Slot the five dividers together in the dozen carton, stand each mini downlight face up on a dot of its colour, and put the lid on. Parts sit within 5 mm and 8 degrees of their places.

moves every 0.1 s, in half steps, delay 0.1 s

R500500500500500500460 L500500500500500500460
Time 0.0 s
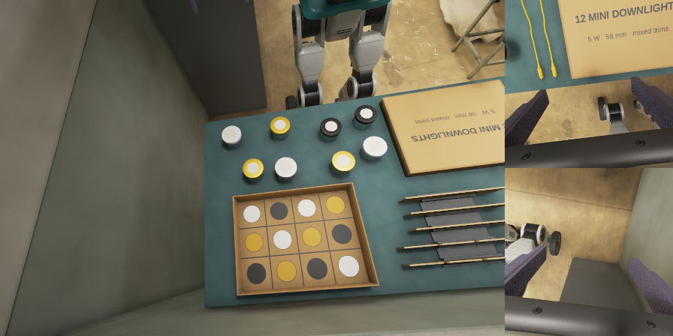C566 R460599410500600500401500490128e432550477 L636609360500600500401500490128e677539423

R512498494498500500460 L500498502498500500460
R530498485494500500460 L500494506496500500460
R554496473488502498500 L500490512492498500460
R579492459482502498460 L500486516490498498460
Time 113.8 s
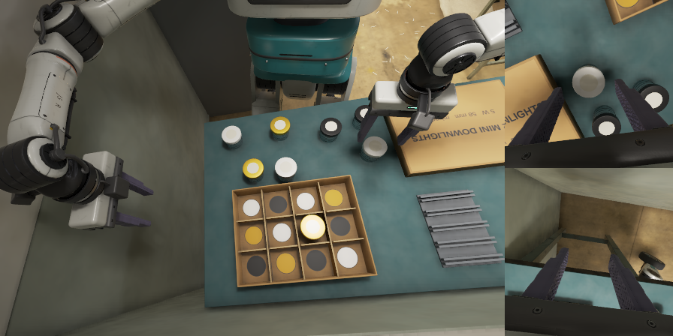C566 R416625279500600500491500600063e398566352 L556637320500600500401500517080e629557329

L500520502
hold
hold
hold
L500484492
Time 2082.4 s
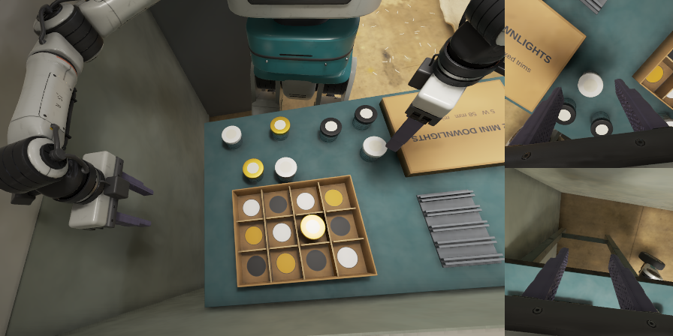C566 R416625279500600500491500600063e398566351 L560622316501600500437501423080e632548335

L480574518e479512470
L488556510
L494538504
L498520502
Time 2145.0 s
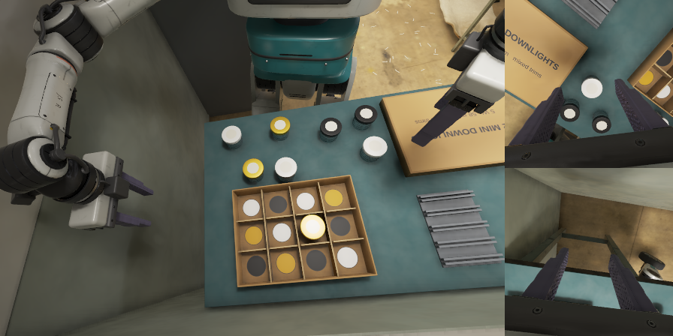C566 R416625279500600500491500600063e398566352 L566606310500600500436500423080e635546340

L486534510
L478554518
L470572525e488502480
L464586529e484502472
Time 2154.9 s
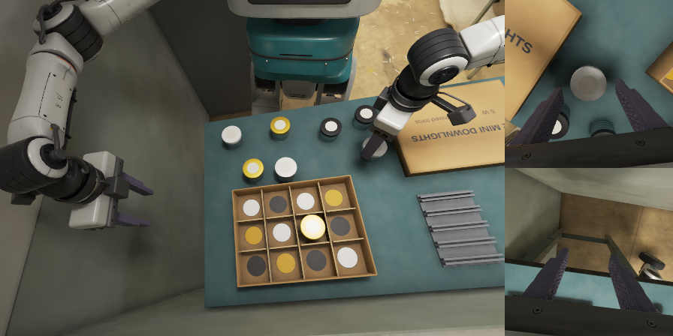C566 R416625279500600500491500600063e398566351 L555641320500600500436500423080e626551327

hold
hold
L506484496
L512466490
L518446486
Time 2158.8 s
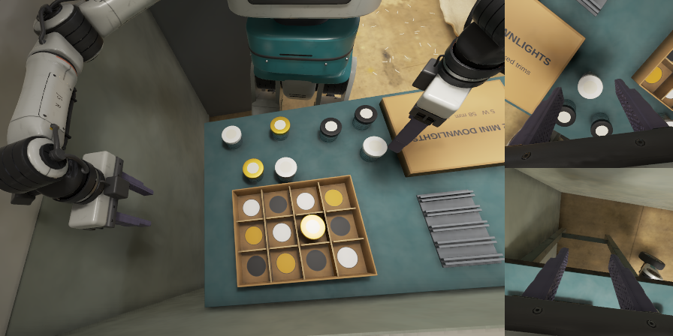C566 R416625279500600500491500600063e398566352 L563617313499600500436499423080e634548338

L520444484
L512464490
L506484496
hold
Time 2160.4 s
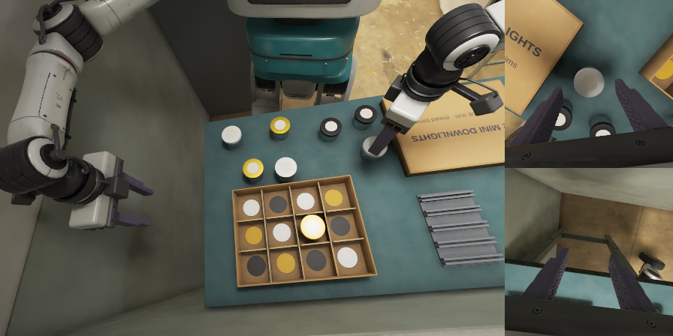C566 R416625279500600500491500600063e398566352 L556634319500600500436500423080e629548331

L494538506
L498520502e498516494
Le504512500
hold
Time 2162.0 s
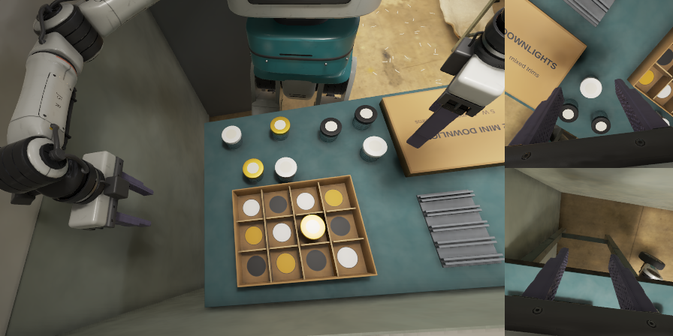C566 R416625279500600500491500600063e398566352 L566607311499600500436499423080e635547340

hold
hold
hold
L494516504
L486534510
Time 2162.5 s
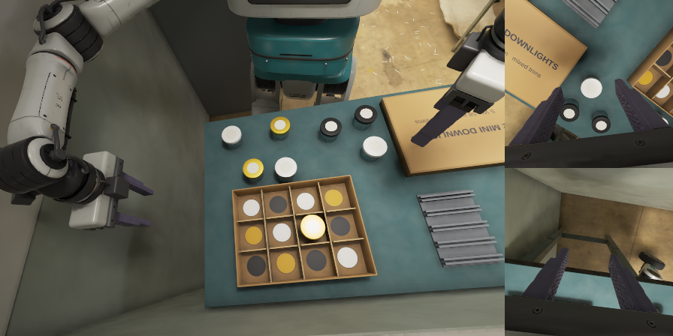C566 R416625279500600500491500600063e398566352 L566606310500600500436500423080e635546340

L478554518
L470570525
L466584529
L466592529e473504464
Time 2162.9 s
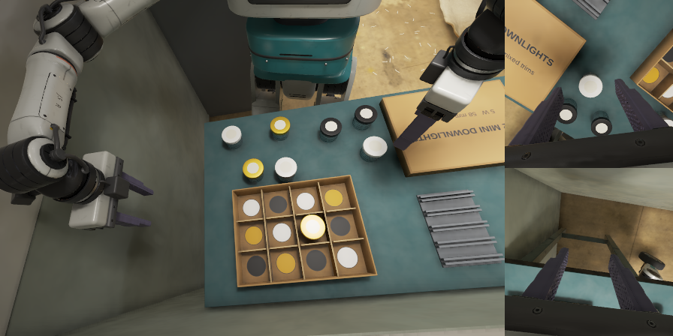C566 R416625279500600500491500600063e398566352 L562617314500600500436500423080e633548337

L470586525
L478572518
L488556510
L494540504
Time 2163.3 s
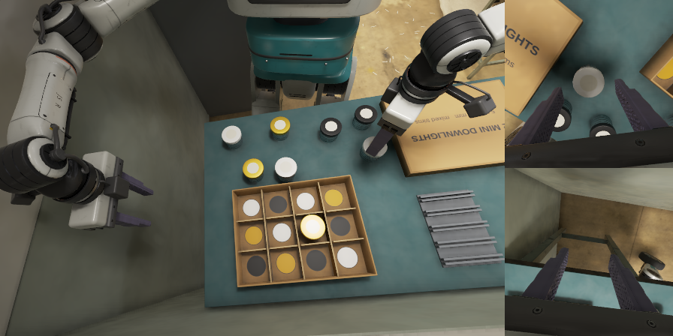C566 R416625279500600500491500600063e398566352 L556635319500600500436500423080e628550329

L498520502
L500504500500500500500
hold
hold
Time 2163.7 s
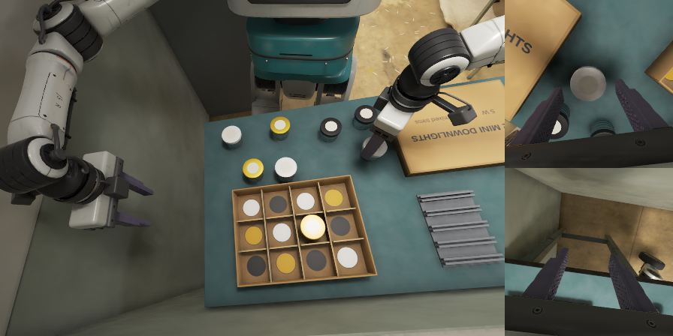C566 R416625279500600500491500600063e398566352 L555641320500600500436500423080e626552327

L500500500
L502498500
L506486496
L510468492
L516446486
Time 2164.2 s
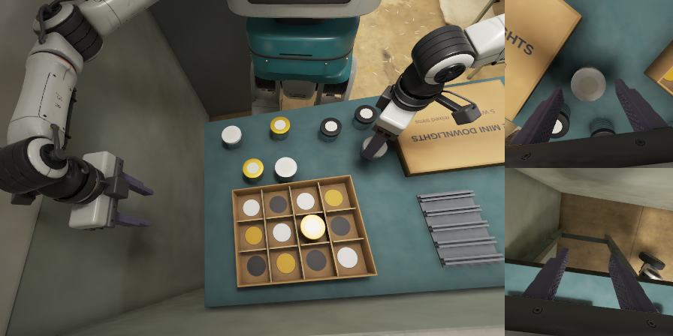C566 R416625279500600500491500600063e398566352 L556639319500600500436500423080e627551328

L524430480e523482536
L530414475
L532406473
L530412475
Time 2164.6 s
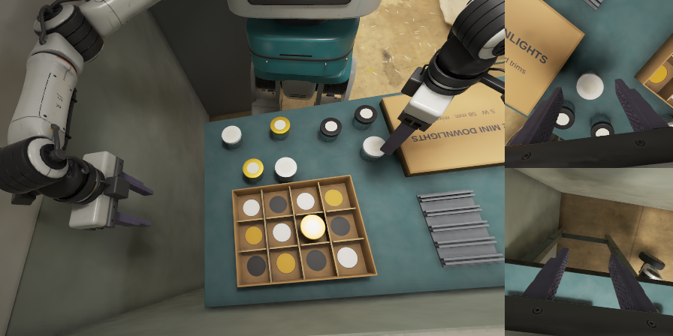C566 R416625279500600500491500600063e398566352 L561622315500600500436500423080e632549335

L526426480
L518446486
L512464490
L506482494
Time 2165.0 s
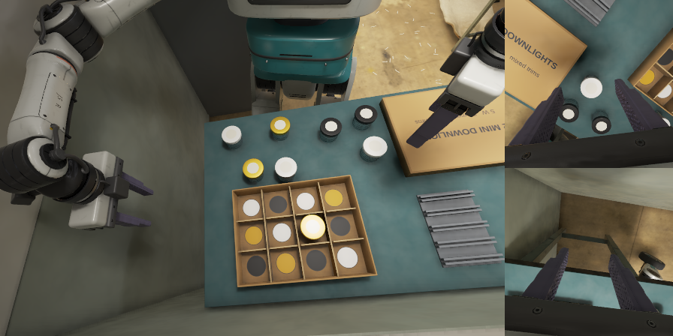C566 R416625279500600500491500600063e398566351 L566607311500600500436500423080e635547340

hold
L500500500
hold
L500502500
L494516504
L486532512e496498494
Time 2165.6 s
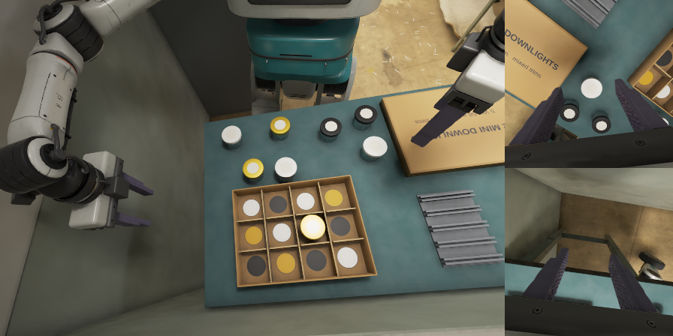C566 R416625279500600500491500600063e398566351 L566606310500600500436500423080e635547340

L478552518e492498488
L470570525e488502480
L466586529e479508470
L466592529e475510464
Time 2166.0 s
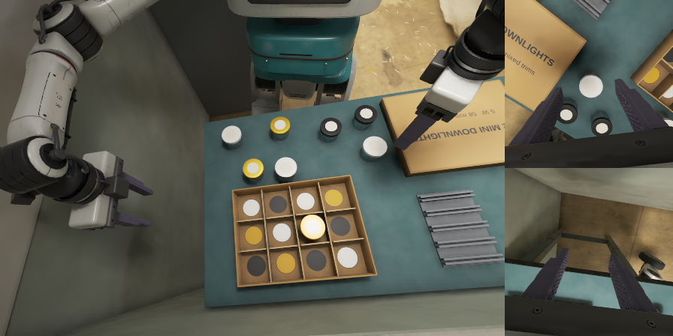C566 R416625279500600500491500600063e398566351 L562617314501600500436500423080e633547337

L472586524
L478574518
L486556510
L494538504
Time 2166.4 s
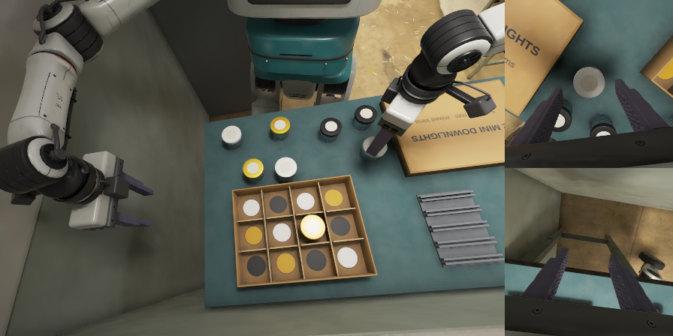C566 R416625279500600500491500600063e398566352 L556636319501600500436500423080e627549329

L498518502
hold
L500500500
hold
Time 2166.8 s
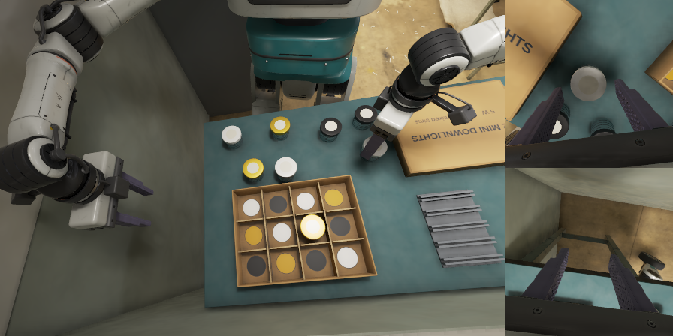C566 R416625279500600500491500600063e398566351 L555641320500600500436500423080e626551327

hold
hold
L506484496
L512468492
L518448486
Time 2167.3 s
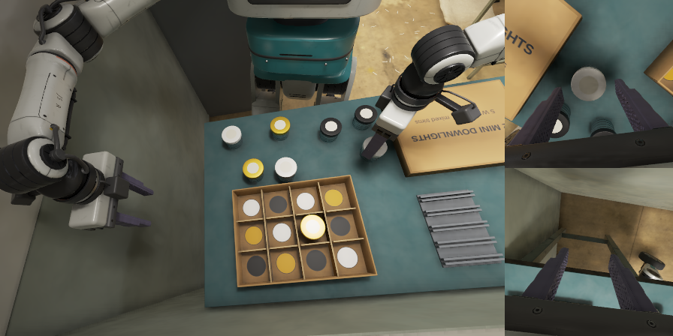C566 R416625279500600500491500600063e398566352 L556638319500600500436500423080e627551328

L522430480e523482534
L528414476e525482538
L532406473e521486536
L530412475e516488528
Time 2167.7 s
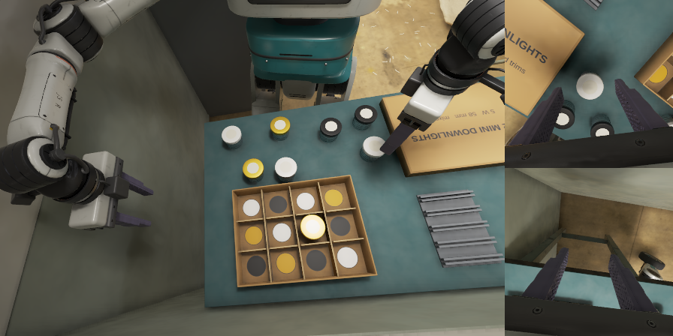C566 R416625279500600500491500600063e398566352 L561622315500600500436500423080e632548335

L526424480
L520444484
L512464490
L506482496
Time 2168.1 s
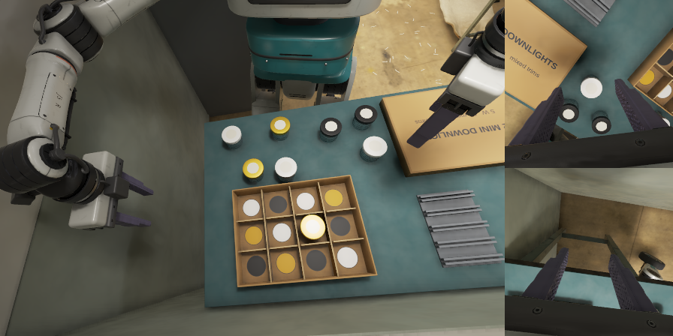C566 R416625279500600500491500600063e398566352 L566607311500600500436500423080e635547340

hold
hold
hold
L494516504
L486534510
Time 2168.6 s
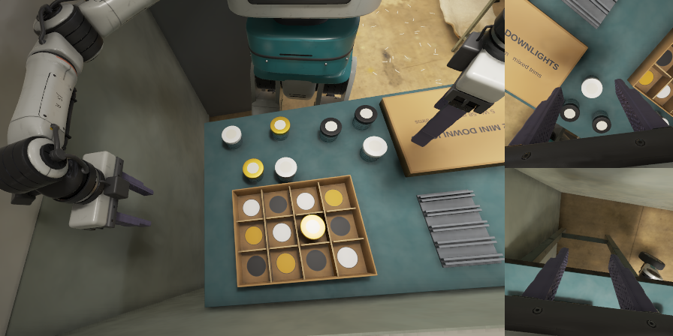C566 R416625279500600500491500600063e398566352 L566606310500600500436500423080e635546340

L478554518
L470570525e488502480
L464584529e482500472
L464592529
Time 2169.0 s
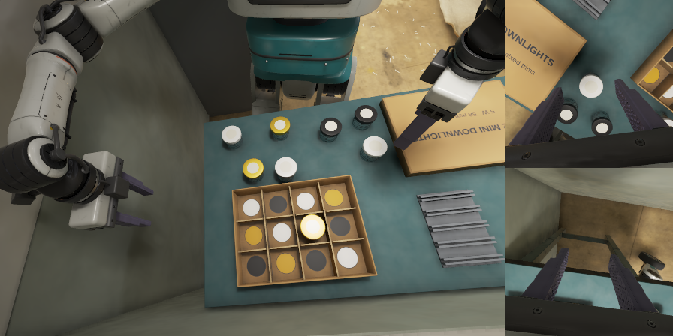C566 R416625279500600500491500600063e398566352 L562617314500600500436500423080e633547337

L472586524
L480574518
L486556510
L494540506
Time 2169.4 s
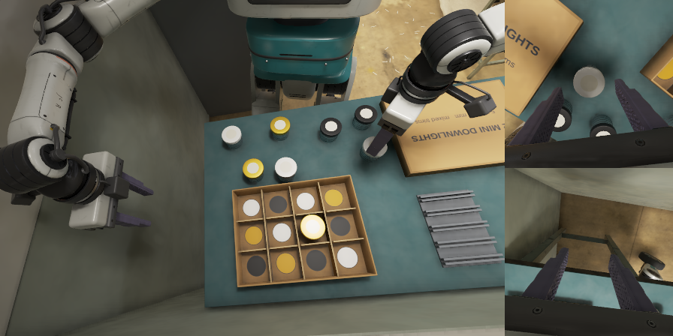C566 R416625279500600500491500600063e398566351 L556635319501600500436500423080e627549329

L498520502
hold
hold
L504484494
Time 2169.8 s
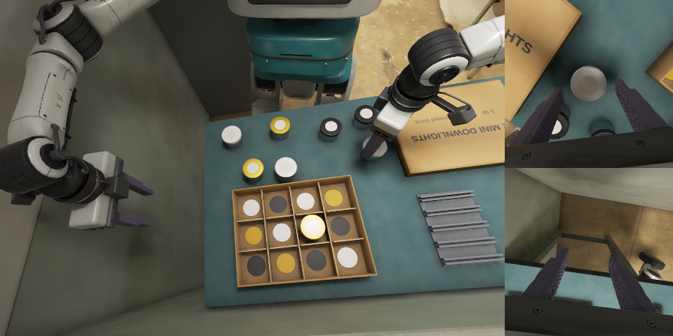C566 R416625279500600500491500600063e398566351 L555641320500600500436500423080e626551327

L510466490e512488518
L518446486e523484530
L524430482e525486536
L530414475e527488540
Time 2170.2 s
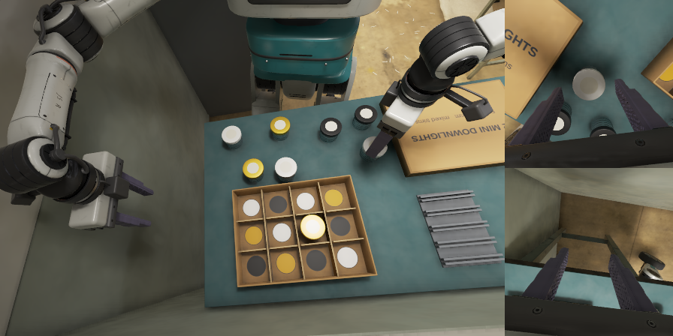C566 R416625279500600500491500600063e398566351 L557634318500600500436500423080e629549331

L532406473e523488536
L530412475e516488528
L526426480
L518444484
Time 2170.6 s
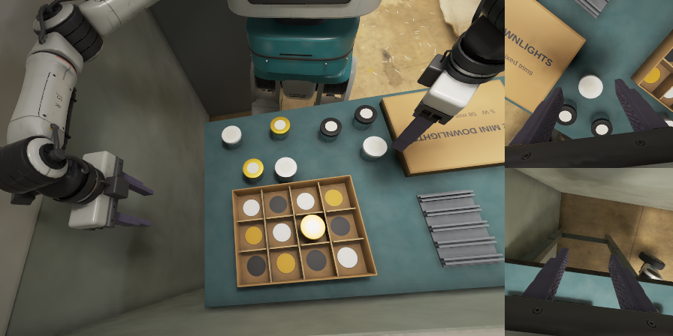C566 R416625279500600500491500600063e398566352 L563615313499600500436499423080e634547339

L512464488
L506482494
hold
hold
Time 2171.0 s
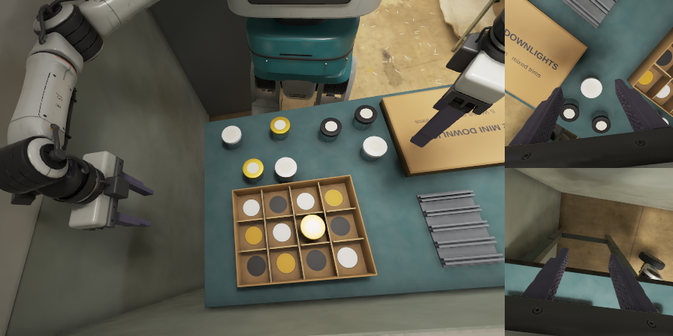C566 R416625279500600500491500600063e398566352 L566606310500600500436500423080e635546340

hold
L494516506
L486534512
L478554518
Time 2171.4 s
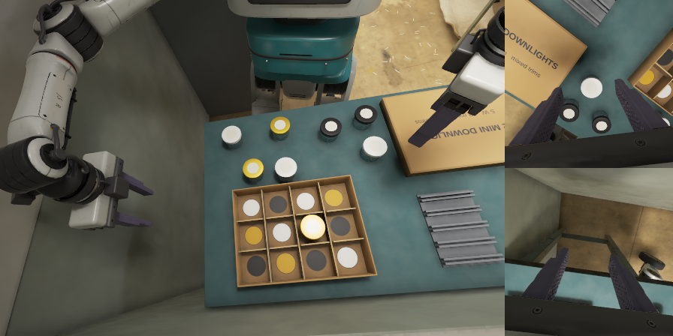C566 R416625279500600500491500600063e398566352 L565608311500600500436500423080e635546340

L470570525
L466584529e482502472
L466592529e475502466
L472586524
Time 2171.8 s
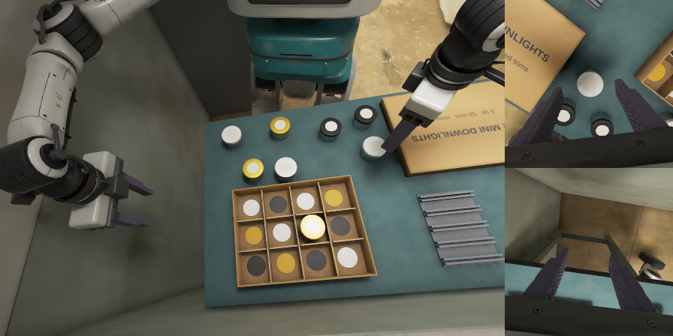C566 R416625279500600500491500600063e398566352 L559624316501600500436501423080e632547335

L478574518
L486556510
L494538504
L500520502
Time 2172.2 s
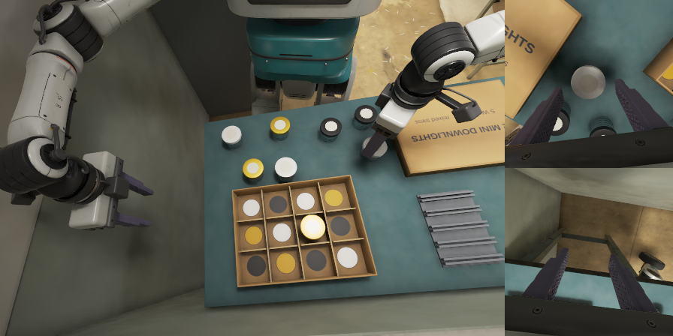C566 R416625279500600500491500600063e398566351 L555639320500600500436500423080e626550328

L500506500
hold
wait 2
L506484496
L512466490
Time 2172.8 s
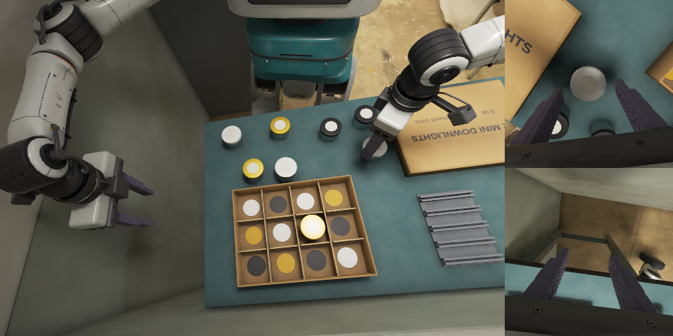C566 R416625279500600500491500600063e398566351 L555641320500600500436500423080e626551327

L518446486
L524430482e525484536
L528414476e525482538
L530406473e521486534
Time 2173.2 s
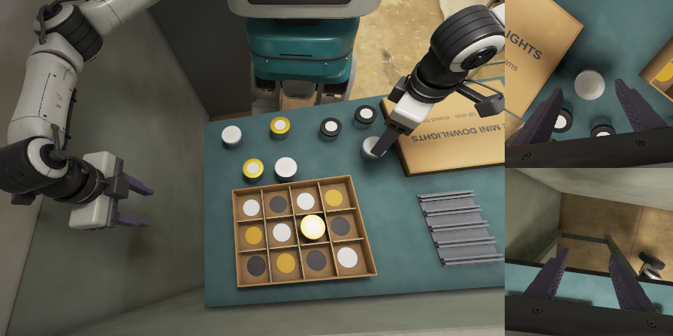C566 R416625279500600500491500600063e398566351 L559630317500600500436500423080e631549333

L530412475e514488528
L526426480
L518446484
L512464490
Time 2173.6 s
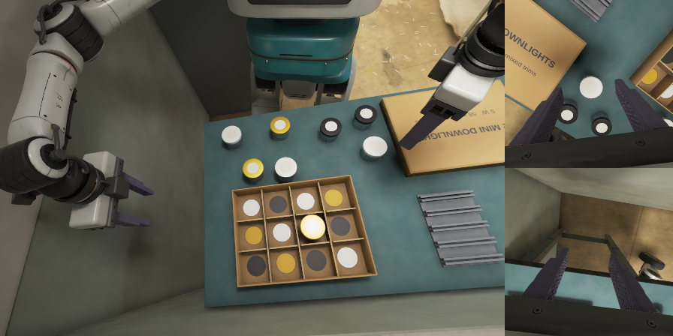C566 R416625279500600500491500600063e398566352 L565611312499600500436500423080e635546340

L506482494
hold
hold
hold
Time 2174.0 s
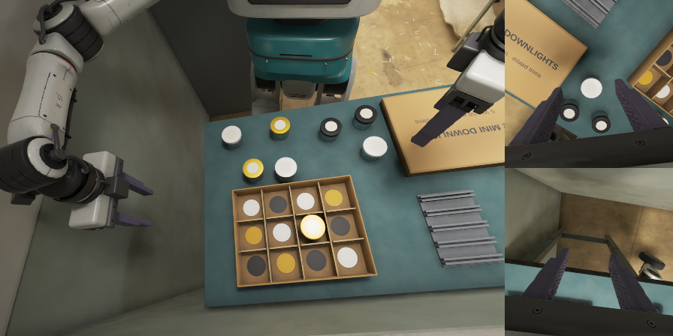C566 R416625279500600500491500600063e398566352 L566606310500600500436500423080e635546340

hold
L494514506
L488532512
L478554518
L470570525e488502480
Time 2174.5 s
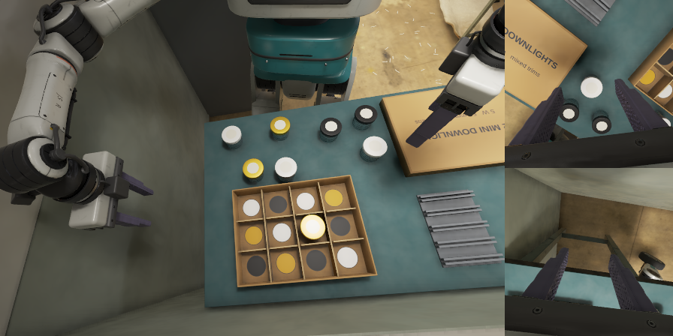C566 R416625279500600500491500600063e398566351 L565609311500600500436500423080e634546340

L466584527e482502472
L464590529e473506462
L470586525e475512462
L480574518e481514470
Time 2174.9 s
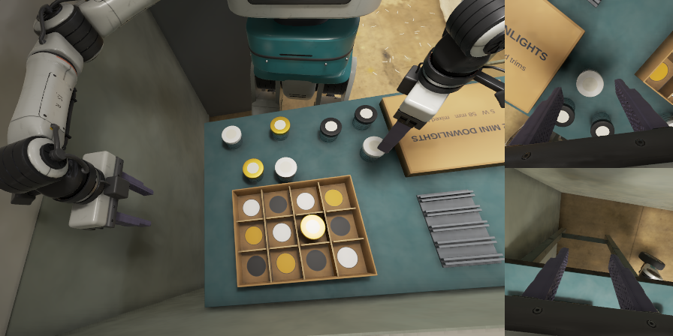C566 R416625279500600500491500600063e398566351 L558627317501600500436501423080e630547333

L488556510
L494538504
L498520500e500518494
hold
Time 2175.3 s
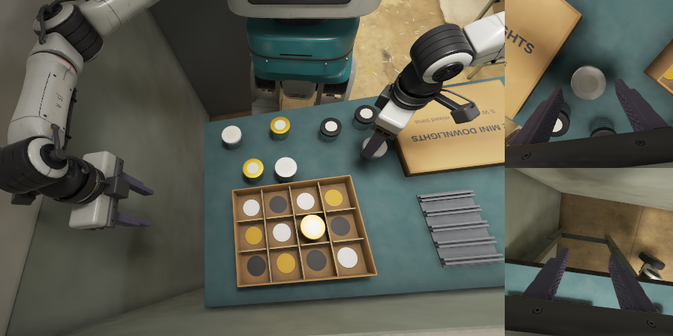C566 R416625279500600500491500600063e398566351 L555640320500600500436500423080e626550327

hold
hold
L504484496
L512466492
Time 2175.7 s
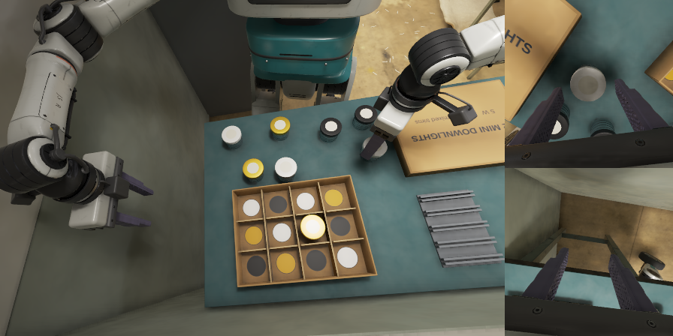C566 R416625279500600500491500600063e398566352 L555641320500600500436500423080e626551327

L518446486
L524430482
L530414475
L532406473
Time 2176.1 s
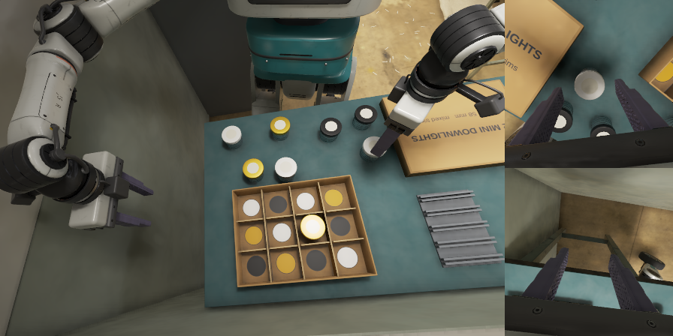C566 R416625279500600500491500600063e398566352 L558630317500600500436500423080e631550333

L530412475e512480528
L526426480
L518446484
L512464490
